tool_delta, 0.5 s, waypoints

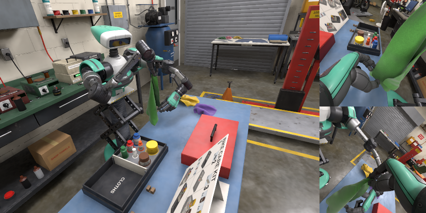R -45 309 933, 8 97 22, 32 -24 92, 0, tips 15 41 125, 24 48 125, 7 50 126, -10 43 56, -22 42 51. L -22 528 923, -74 64 18, 17 -9 98, 32, tips 15 -23 124, 24 -70 125, 7 -70 125, -10 -40 66, -22 -39 60. Base. Camera 663, -3 49 87, 100 5 0

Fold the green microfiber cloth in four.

R500500500t504529486i495486493m498486492r500500500l500500500 L504503508500500500501t500500500i500500500m500500500r500501500l500500500 B500500500
